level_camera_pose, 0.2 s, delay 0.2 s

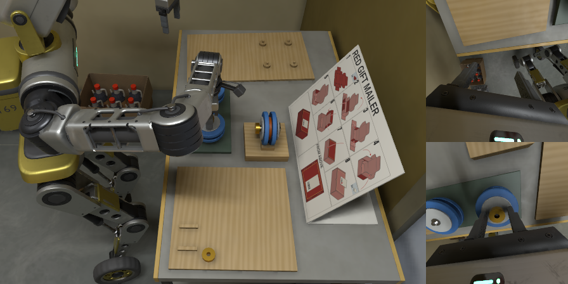R -10 818 697, 0 100 0, 3 0 -100, 44. L -145 768 1097, 0 100 0, -36 0 -93, 83. Base. Camera 909, 0 80 60, 100 0 0
R498705424500600500503500400044 L464692524500600500464500407083 B500500500

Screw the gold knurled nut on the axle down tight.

R497705424501600500579500439044
